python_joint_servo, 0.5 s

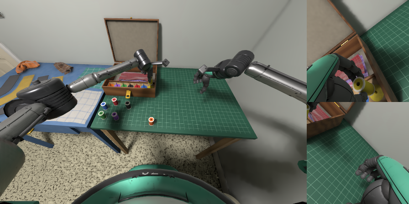R joints 56 67 -56 117 53 -65 42, 504 -239 174, 1 0 -100, 99 14 1, 60, tips 15 9 124, 21 84 125, 4 85 126, -13 85 122, -28 87 110. L joints 72 20 -76 76 37 -67 58, 625 23 126, 3 -2 -100, -100 4 -3, 22, tips 15 -26 124, 24 -64 125, 6 -62 125, -10 -43 56, -22 -42 50. Torso joints 299. Base. Head 0 48. Camera 109 0 548, 61 0 -79, 0 -100 0
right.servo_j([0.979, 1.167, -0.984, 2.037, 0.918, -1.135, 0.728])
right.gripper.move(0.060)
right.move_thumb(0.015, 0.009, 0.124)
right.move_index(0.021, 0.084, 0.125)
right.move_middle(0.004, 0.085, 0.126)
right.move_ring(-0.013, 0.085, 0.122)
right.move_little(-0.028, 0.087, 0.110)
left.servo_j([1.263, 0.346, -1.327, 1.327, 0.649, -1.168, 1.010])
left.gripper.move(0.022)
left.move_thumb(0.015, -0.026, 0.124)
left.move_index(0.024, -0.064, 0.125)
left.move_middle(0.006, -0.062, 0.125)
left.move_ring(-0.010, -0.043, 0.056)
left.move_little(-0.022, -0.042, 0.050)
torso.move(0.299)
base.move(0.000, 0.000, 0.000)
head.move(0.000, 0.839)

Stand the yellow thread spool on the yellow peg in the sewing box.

right.move_index(0.021, 0.085, 0.125)
right.move_ring(-0.012, 0.085, 0.122)
left.servo_j([1.254, 0.349, -1.325, 1.324, 0.647, -1.153, 1.011])
left.gripper.move(0.007)
left.move_thumb(0.016, -0.040, 0.120)
left.move_index(0.023, -0.054, 0.123)
left.move_middle(0.006, -0.058, 0.123)
left.move_ring(-0.010, -0.043, 0.055)
left.move_little(-0.021, -0.041, 0.051)
